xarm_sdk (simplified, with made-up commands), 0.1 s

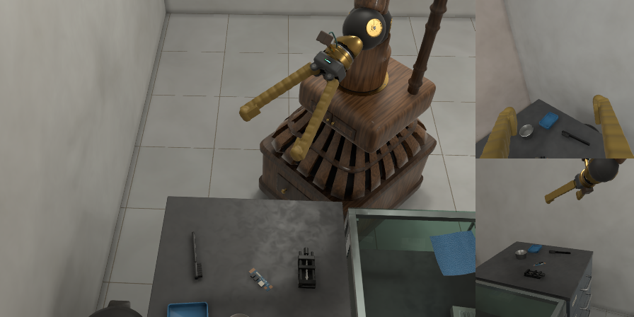R 727 259 389, 91 0 -42, 1 -100 2, 140. Camera 1306 829 1281, -41 -49 -77, -75 67 -2
arm.set_servo_cartesian([726.7, 259.1, 389.4, 177.8, -65.2, 2.6])
arm.set_gripper_position(850)

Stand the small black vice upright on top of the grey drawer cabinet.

arm.set_servo_cartesian([723.1, 277.0, 350.7, 170.4, -61.5, 15.2])
arm.set_gripper_position(607)
